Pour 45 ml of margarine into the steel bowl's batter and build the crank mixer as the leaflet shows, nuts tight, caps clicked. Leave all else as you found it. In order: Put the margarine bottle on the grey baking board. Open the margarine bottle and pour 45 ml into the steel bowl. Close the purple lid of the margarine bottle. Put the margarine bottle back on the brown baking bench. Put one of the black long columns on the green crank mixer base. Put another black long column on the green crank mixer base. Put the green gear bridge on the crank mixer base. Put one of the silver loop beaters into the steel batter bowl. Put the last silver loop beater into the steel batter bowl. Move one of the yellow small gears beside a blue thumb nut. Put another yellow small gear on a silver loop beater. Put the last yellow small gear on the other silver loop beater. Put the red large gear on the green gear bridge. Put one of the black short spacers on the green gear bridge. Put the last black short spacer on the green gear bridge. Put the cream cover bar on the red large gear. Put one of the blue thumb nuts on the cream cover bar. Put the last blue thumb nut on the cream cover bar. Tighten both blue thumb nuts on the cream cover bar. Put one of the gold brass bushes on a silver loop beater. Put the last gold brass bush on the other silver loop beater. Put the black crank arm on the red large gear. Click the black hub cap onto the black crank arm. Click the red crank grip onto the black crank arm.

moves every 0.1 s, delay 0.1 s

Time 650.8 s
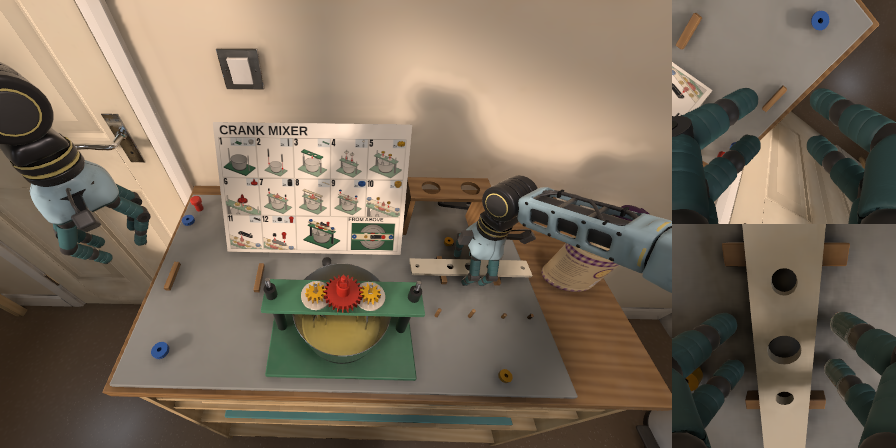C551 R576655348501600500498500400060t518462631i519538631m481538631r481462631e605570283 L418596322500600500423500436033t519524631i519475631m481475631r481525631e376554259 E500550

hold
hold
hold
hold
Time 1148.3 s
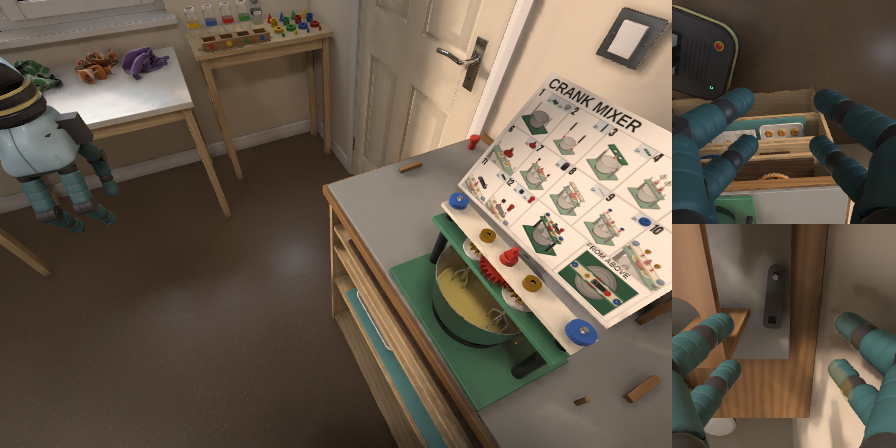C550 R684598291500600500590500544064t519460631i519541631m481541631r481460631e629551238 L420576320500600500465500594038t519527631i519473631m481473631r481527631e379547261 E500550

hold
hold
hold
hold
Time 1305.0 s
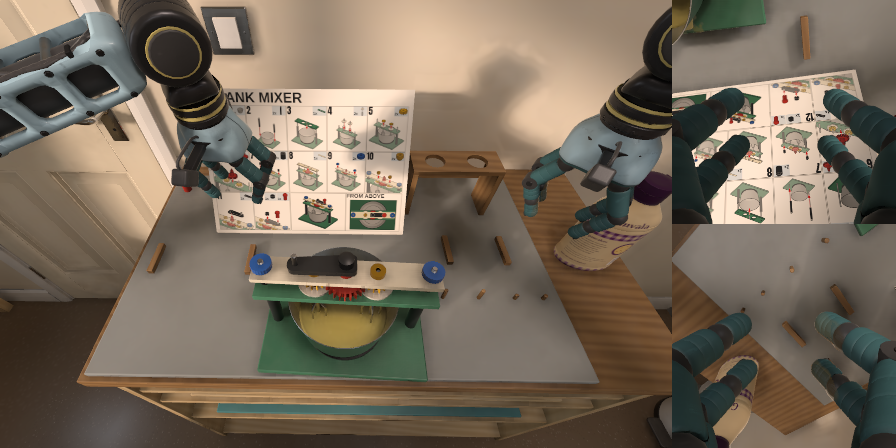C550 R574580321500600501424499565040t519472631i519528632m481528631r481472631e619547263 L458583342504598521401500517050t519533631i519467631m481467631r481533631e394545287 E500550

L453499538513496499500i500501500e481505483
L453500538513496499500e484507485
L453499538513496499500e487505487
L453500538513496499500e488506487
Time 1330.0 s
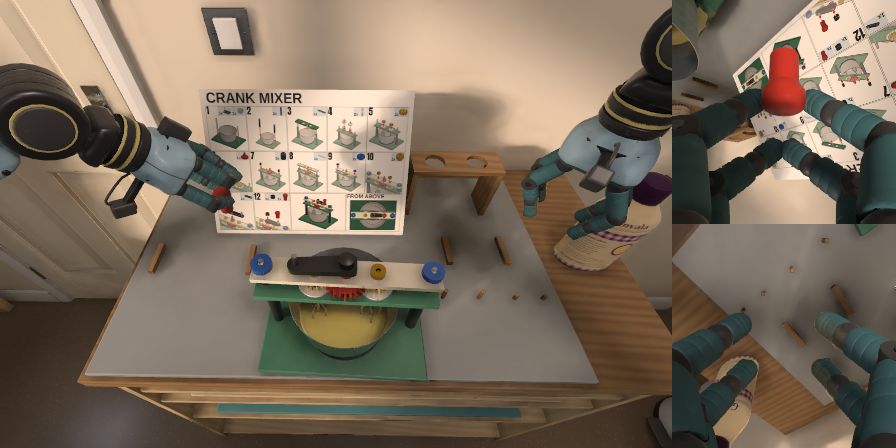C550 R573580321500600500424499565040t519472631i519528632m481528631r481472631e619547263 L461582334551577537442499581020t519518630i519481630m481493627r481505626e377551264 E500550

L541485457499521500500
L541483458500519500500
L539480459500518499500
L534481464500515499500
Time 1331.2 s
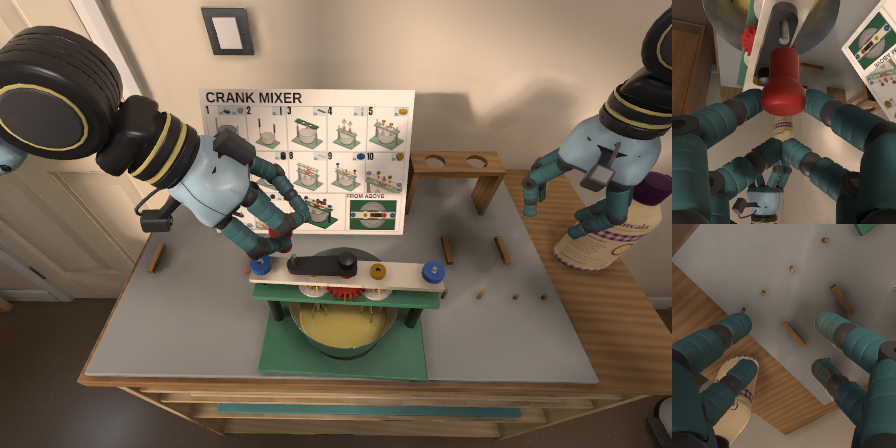C550 R573580321500600501424499565040t519472631i519528632m481528631r481472631e619547263 L485571310561577515476500597020t519518630i519481630m481493627r481505626e382548274 E500550

hold
L499500498
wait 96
Lt500486495i500525489m500510495
hold
hold
hold
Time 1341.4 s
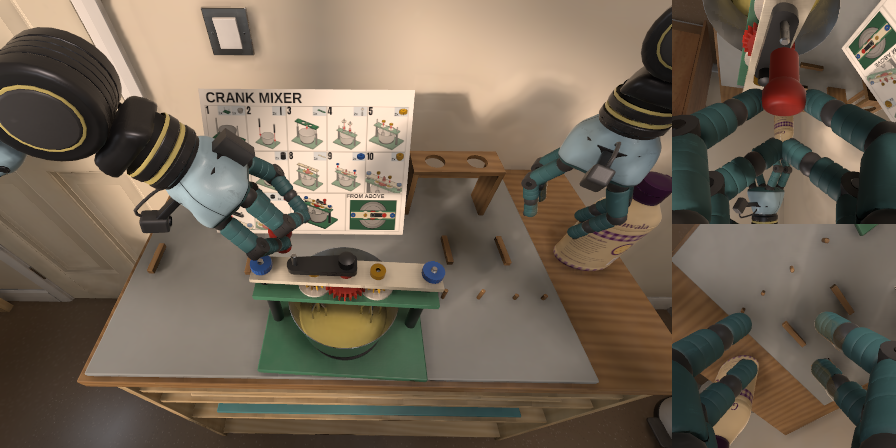C550 R574580321500600501424499565040t519472631i519528632m481528631r481472631e619547263 L485571309561577515476500597020t519518630i519482630m481493627r481505626e382548274 E500550

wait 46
L500502499
L501503500
L502505500500500499500
L503505500
L502505499
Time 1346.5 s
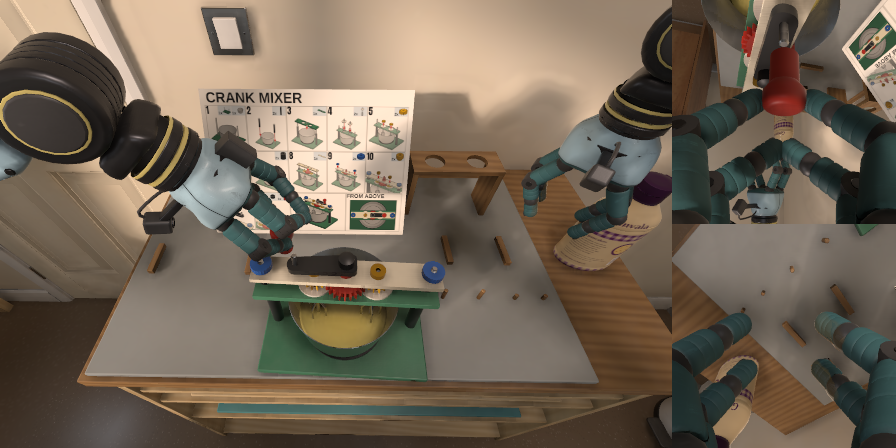C550 R574580322500600501424499565040t519472631i519528632m481528631r481472631e619547263 L486572310562577515476501597020t519518630i519482630m481493627r481505626e382549274 E500550

L502505499500500499500
L502505500
L502505500
L502505499e499499500
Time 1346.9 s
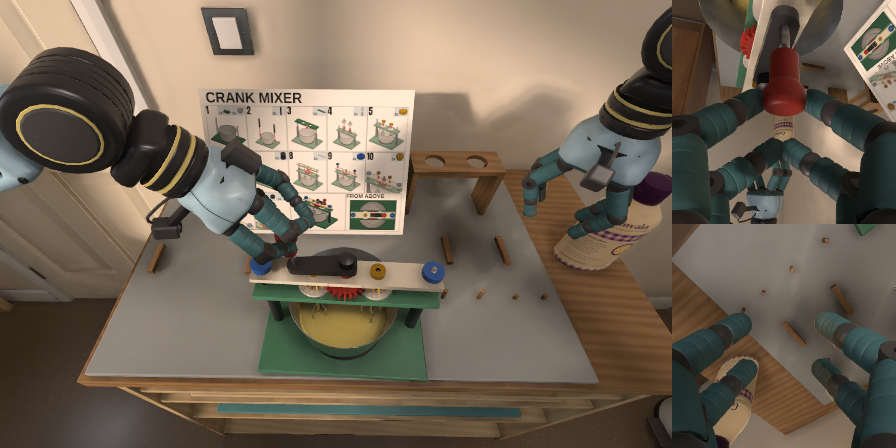C550 R573580321500600501424499565040t519472631i519528632m481528631r481472631e619547263 L486574310563576515476501597020t519518630i519482630m481493627r481505626e383550275 E500550

L501506499
L500506499
L500506499
L500506499
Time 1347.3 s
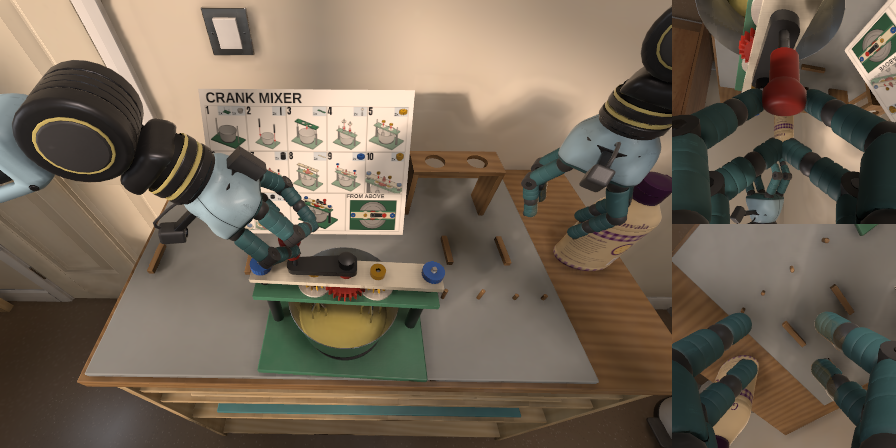C550 R573580321500600501424499565040t519472631i519528632m481528631r481472631e619547263 L487577310563576515476501597020t519518630i519482630m481493627r481505626e383550275 E500550

L500506499
L500506499
L500505498
L500505498
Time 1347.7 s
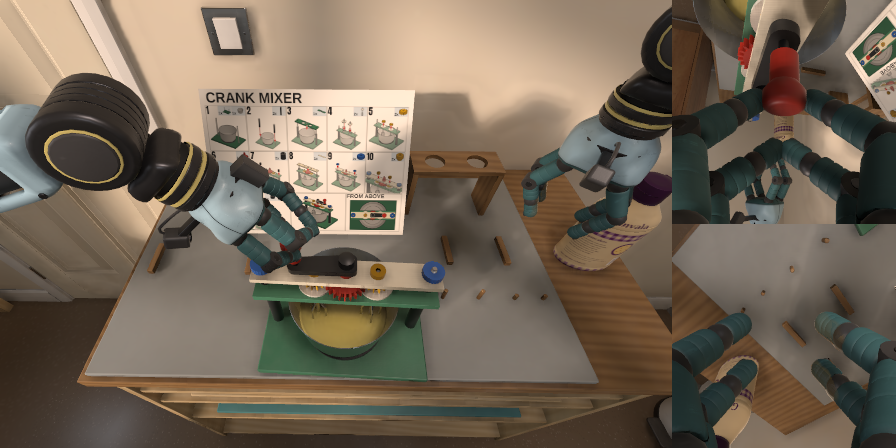C550 R574580321500600501424499565040t519472631i519528632m481528631r481472631e619547263 L487579310563577515476501597020t519518630i519482630m481493627r481505626e382551274 E500550

L499505499
L499506499
L500506499
hold
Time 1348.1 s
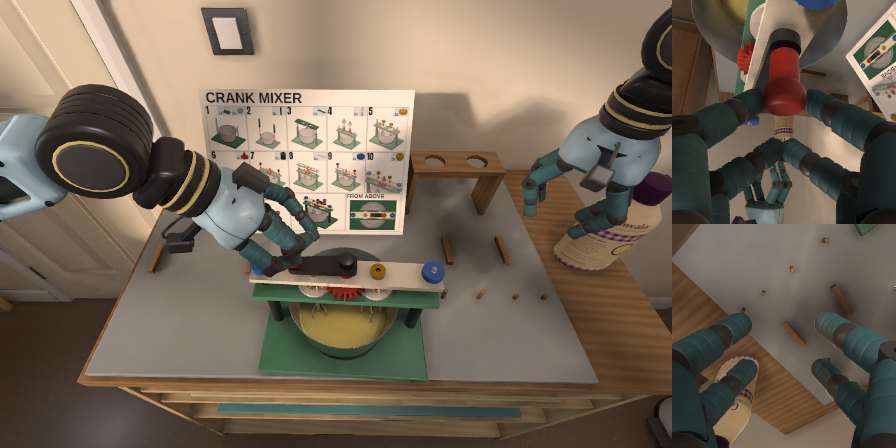C550 R573580321500600501424499565040t519472631i519528632m481528631r481472631e619547263 L487581310563576515476501597020t519518630i519482630m481493627r481505626e382551274 E500550

hold
L500500499
hold
hold
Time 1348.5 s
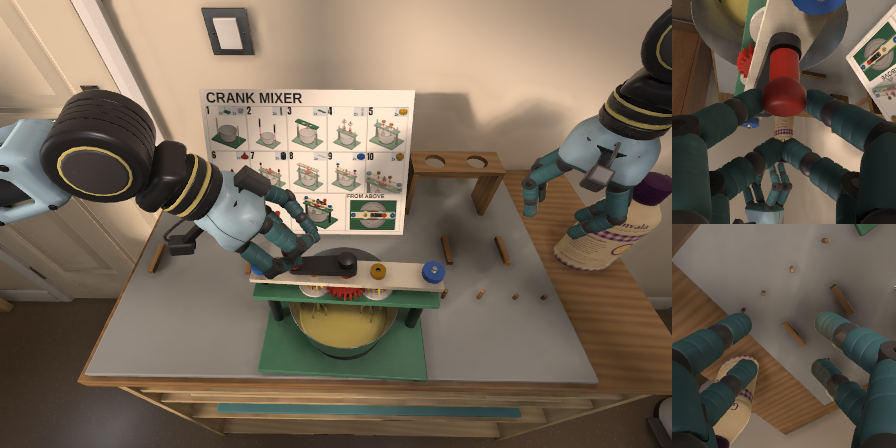C550 R574580322500600501424499565040t519472631i519528632m481528631r481472631e619547263 L487581310563576515476501597020t519518630i519482630m481493627r481505626e382551274 E500550

hold
hold
hold
hold
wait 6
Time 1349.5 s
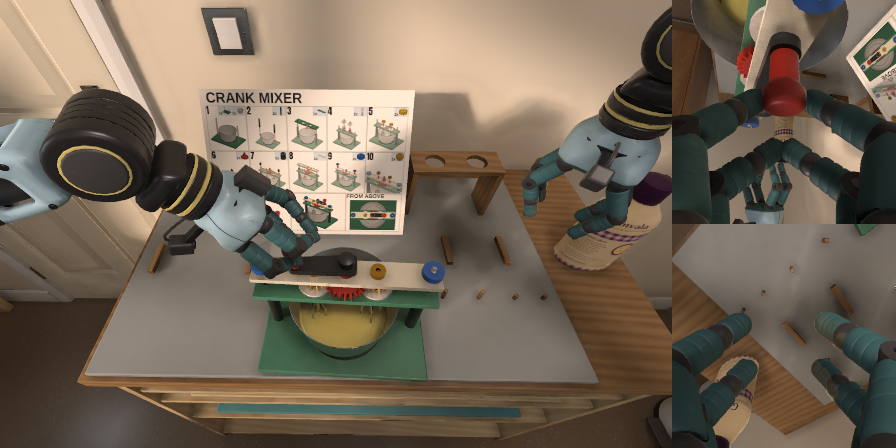C550 R573580322500600501424499565040t519472631i519528632m481528631r481472631e619547263 L487581310563577515476501597022t518519631i519481631m481492627r481506627e382551274 E500550

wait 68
Lt500491497i500515494m500506497r500494497
Lt500498500i500503500m500501500r500499500
Lt500502500i500498500m500498500r500502500
Lt500504500i500496500m500496500r500504500
Lt500507500i500493500m500489501r500512501
Lt500508500i500492500m500487503r500515503
Lt500504500i500496500m500487503r500514503
Lm500491502r500510503
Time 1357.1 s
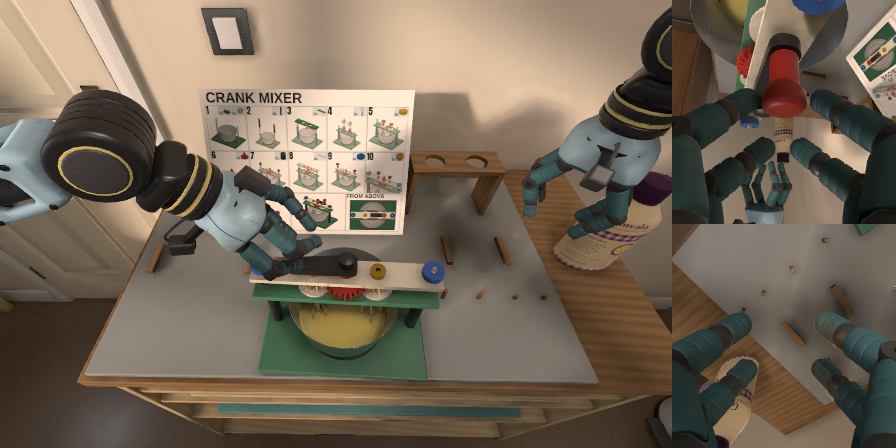C550 R574580322500600501424499565040t519472631i519528632m481528631r481472631e619547263 L487581310563577515476501597037t518527631i519474631m481482629r481517628e382551274 E500550

L499498499500500501500m500494501r500507502
L500496499499500504500m500496501
L501494499498500509500
L503493500496500515500
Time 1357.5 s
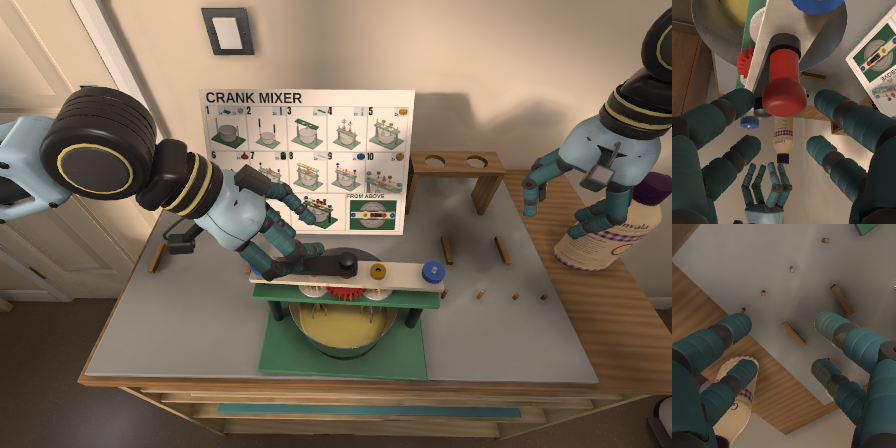C550 R573580321500600501424499565040t519472631i519528632m481528631r481472631e619547263 L487581310560578514476501597038t518527630i519473631m481475631r481525631e384550277 E500550

L504492499495500519500
L504492499495500521500r500501500
L503493499495500522500
L503495499495500522500
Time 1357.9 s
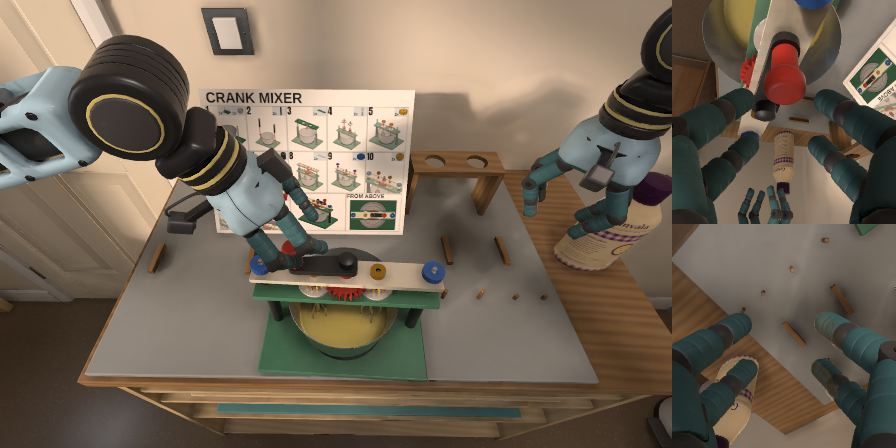C550 R574580322500600501424499565040t519472631i519528632m481528631r481472631e619547263 L488578310541591509476501597038t518527630i519473631m481474631r481526631e395543287 E500550

L503496499495499522500
L502498499496499521500
L502499499496500520500e535481515
L501500500496500517500
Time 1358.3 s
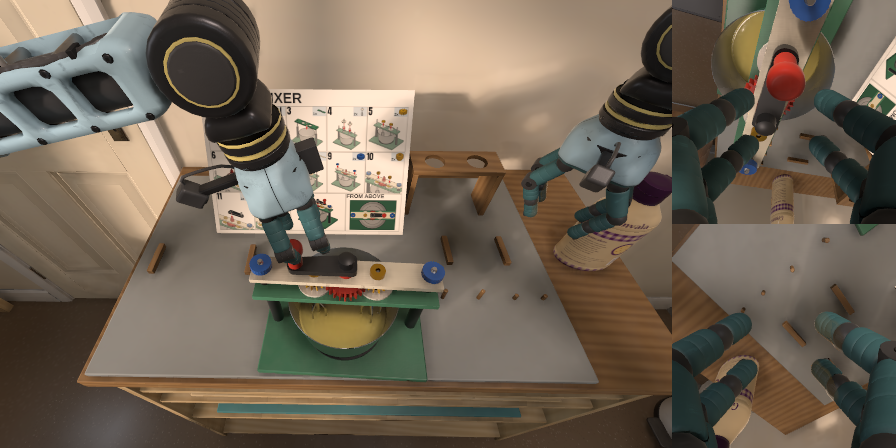C550 R574580321500600501424499565040t519472631i519528632m481528631r481472631e619547263 L488577310512599503475500597038t518527630i519473631m481474631r481526631e408537294 E500550

L501500499497500513500
hold
hold
hold
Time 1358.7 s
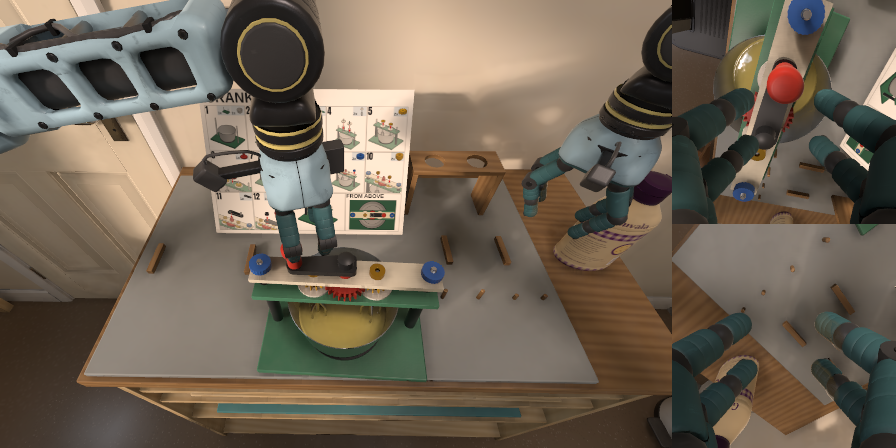C550 R573580321500600501424499565040t519472631i519528632m481528631r481472631e618547263 L489577310500600500475500597038t518527630i519473631m481474631r481526631e414534296 E500550

hold
L499500499
hold
L498501499
hold
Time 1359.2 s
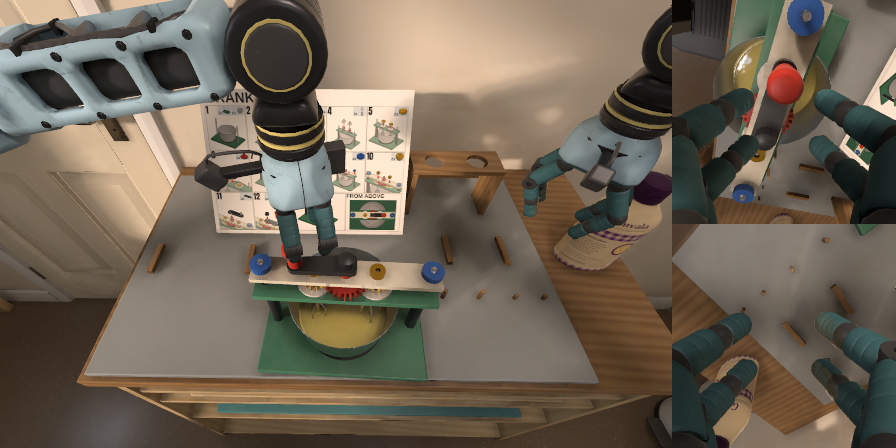C550 R574580321500600501424499565040t519472631i519528632m481528631r481472631e619547263 L488578310501600500475500597038t518527630i519473631m481474631r481526631e414534296 E500550

hold
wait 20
Lm500501500r500499500
Lt500496500i500504500m500505500r500495500
L500499499
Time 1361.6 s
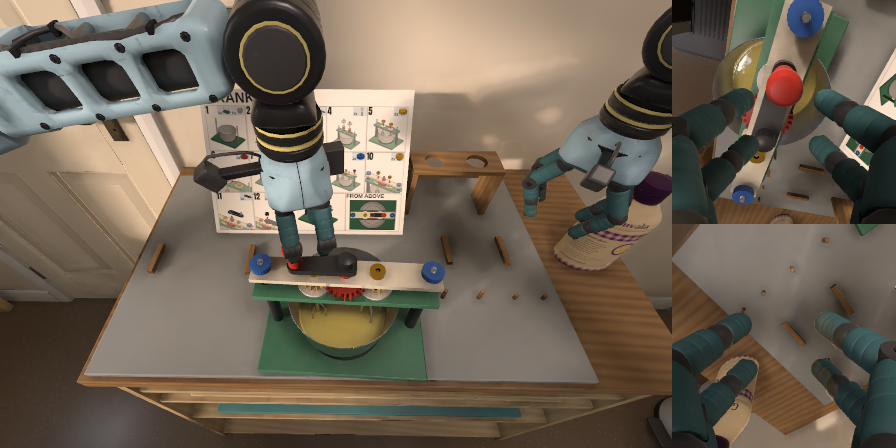C550 R573580321500600501424499565040t519472631i519528632m481528631r481472631e619547263 L488578310501600500475500597036t518526630i519474631m481475631r481525631e413534296 E500550

Li500504500m500505500r500495500
Lt500496500i500504500m500505500r500495500
Li500504500m500505500r500495500
Lt500496500i500504500m500504500r500495500
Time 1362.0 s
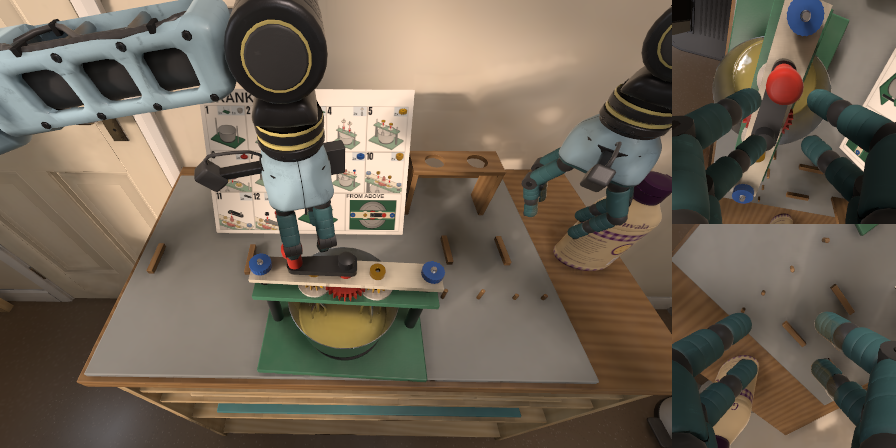C550 R573580321500600501424499565040t519472631i519528632m481528631r481472631e619547263 L489578310501600500475500597026t518521630i519479631m481481631r481519631e414534296 E500550

Lt500496500i500504500m500504500r500495500
Li500504500m500504500r500495500
Lt500496500i500504500m500504500r500495500
Li500504500m500504500r500495500
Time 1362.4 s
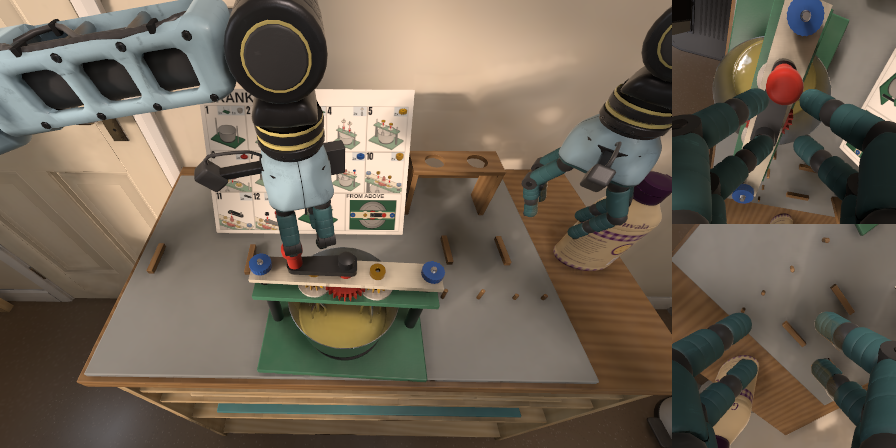C550 R573580321500600501424499565040t519472631i519528632m481528631r481472631e619547263 L489578310501600500475500597016t518516630i519484631m481486631r481513631e414534296 E500550

Lt500496500i500504500m500504500r500495500
Li500504500m500504500r500495500
L499500499t500496500i500499500m500504500r500495500
Lm500504500r500495500
